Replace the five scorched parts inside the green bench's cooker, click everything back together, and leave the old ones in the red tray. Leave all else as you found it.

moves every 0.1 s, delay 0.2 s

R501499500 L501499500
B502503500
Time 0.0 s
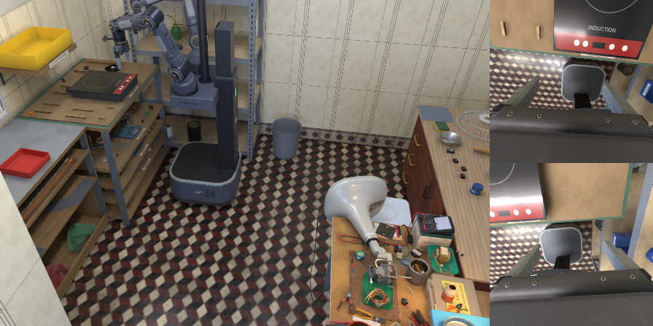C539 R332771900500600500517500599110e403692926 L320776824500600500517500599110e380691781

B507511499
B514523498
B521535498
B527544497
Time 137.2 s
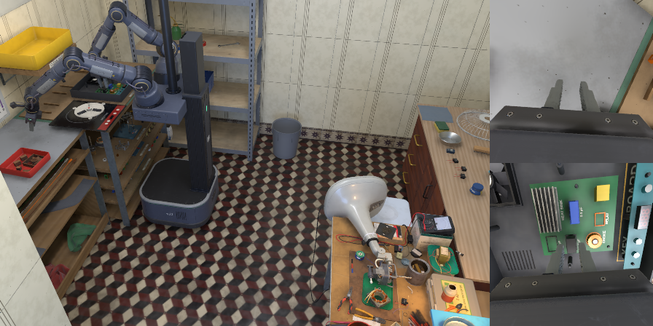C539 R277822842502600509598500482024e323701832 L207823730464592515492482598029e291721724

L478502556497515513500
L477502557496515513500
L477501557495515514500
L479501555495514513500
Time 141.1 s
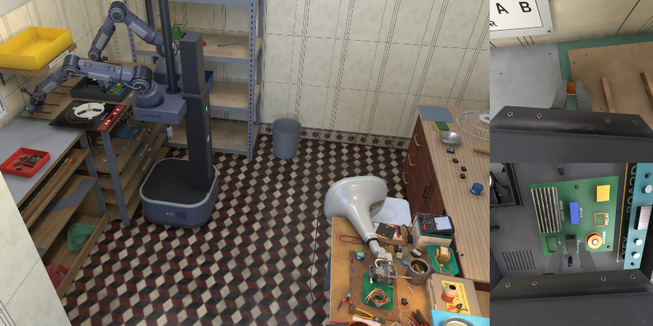C539 R277822842502600509598500482024e323701832 L189829762441576526540500592013e283736732

L523501450
L522500451
L522501450
L523501449
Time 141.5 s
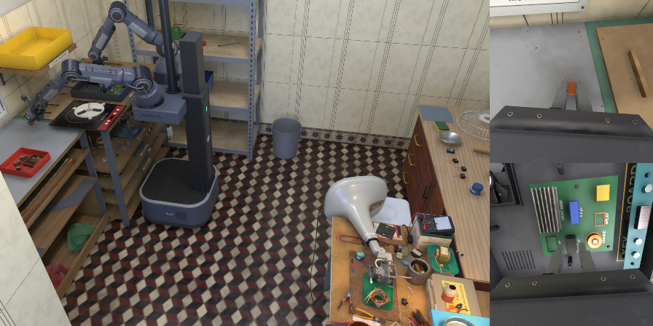C539 R277822842502600509598500482024e323701832 L198830741441576526540500592013e290734713

L522501450
L521501453
L519501459
L515505469
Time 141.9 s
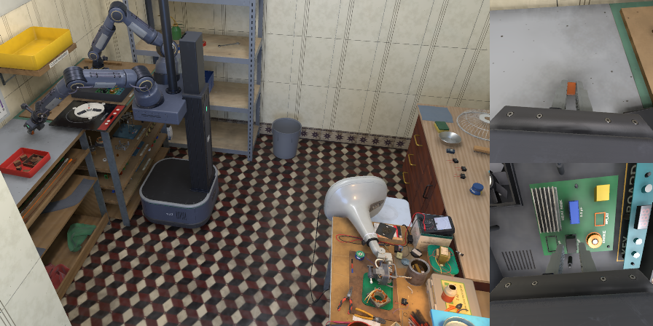C539 R277822842502600509598500482024e323701832 L205831723441576526540500592013e299736696

L508509484
L503510495
L501505500499500500500
L501502501
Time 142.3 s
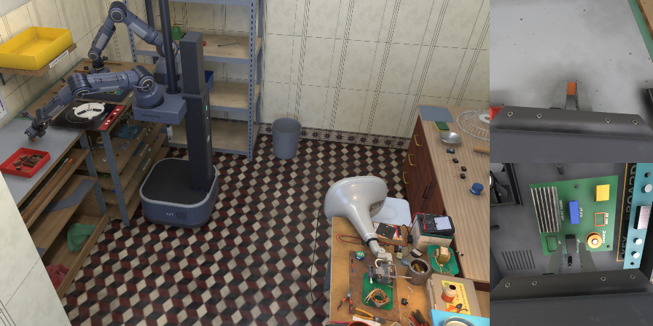C539 R277822842502600509598500482024e323701832 L209834714441576526540500592014e304739690

hold
hold
L501502501500500499520
hold
hold
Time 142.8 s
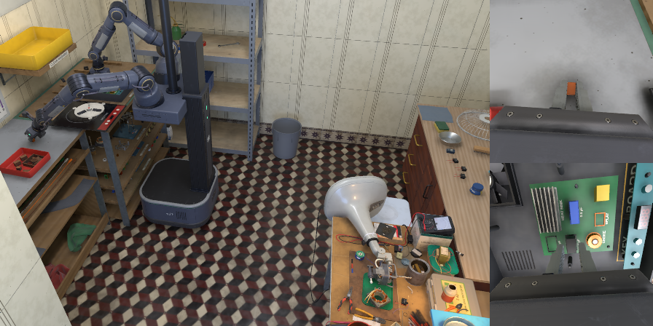C539 R277822842502600509598500482024e323701832 L209834715441576526540500592013e304739690

hold
hold
hold
L501494500500499500500
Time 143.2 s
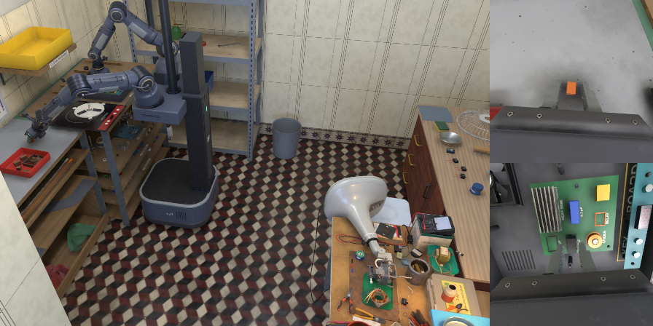C539 R277822842502600509598500482024e323701832 L209835715441577526540500592033e303739690

L501487500501498499500
L501485501503493494500
L501490501507486488500
L501496502509480484500
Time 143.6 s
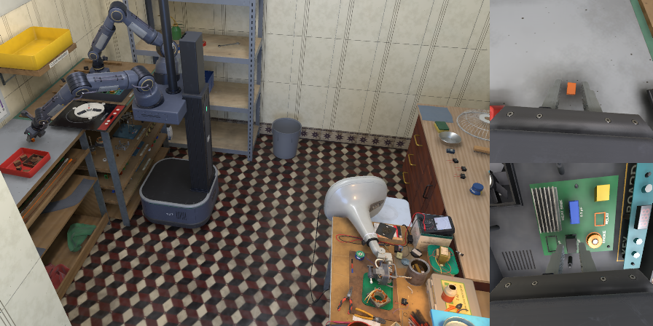C539 R277822842502600509598500482024e323701832 L209831714443578525536497593033e303735692

L502498500509476483500
L502498500509474482500
L502498500508473482500
L502498501506474483500
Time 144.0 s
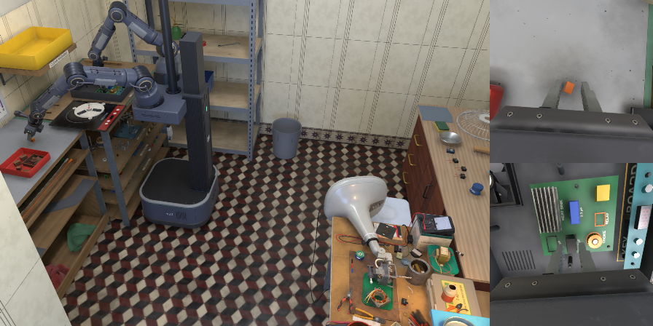C539 R277822842502600509598500482024e323701832 L209830714456587519502479598033e296729704

L501498501505473483500
L502498501504472484500
L502498500503471484500
L502498500502471485500
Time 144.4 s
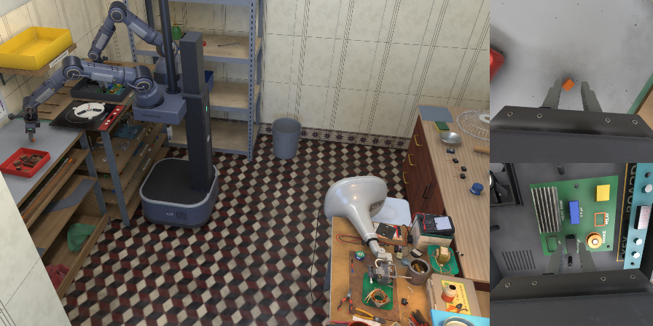C539 R277822842502600509598500482024e323701832 L209830714471595513461476589033e290729716

L502498500500471485500
L503498501499471486500
L503498501498471487500
L502498500497474489500
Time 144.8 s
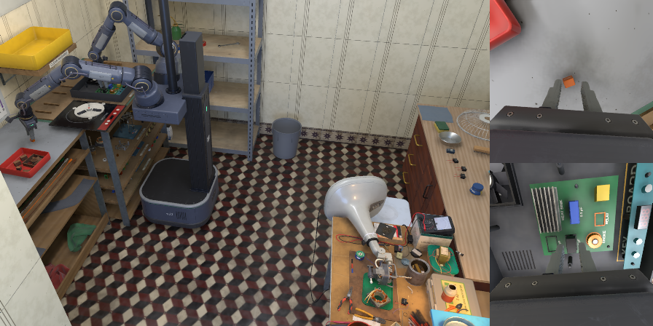C539 R277822842502600509598500482024e323701832 L210829714488599505425488565033e285734726

L502498501497481492500
L502498501498488495500
hold
hold
